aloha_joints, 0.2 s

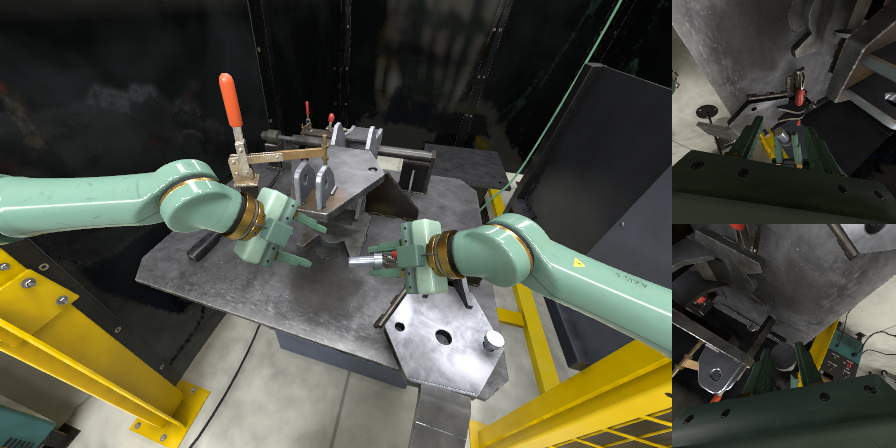R joints 79 32 -78 110 -123 52 119, 494 45 200, 23 75 -62, -75 -27 -61, 31. L joints 95 70 -89 134 -122 52 123, 468 163 232, 46 -55 -70, 75 -19 64, 56. Torso joints 271. Base. Head 17 41. Camera 174 25 564, 72 22 -66, 30 -95 0
[1.661, 1.213, -1.553, 2.332, -2.128, 0.907, 2.151, 0.51, 1.382, 0.557, -1.361, 1.927, -2.149, 0.910, 2.084, 0.28, 0.271, 0.000, 0.000, 0.000, 0.301, 0.719]

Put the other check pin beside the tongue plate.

[1.667, 1.230, -1.584, 2.338, -2.123, 0.885, 1.900, 0.55, 1.423, 0.583, -1.419, 1.948, -2.150, 0.894, 1.887, 0.00, 0.271, 0.000, 0.000, 0.000, 0.299, 0.720]
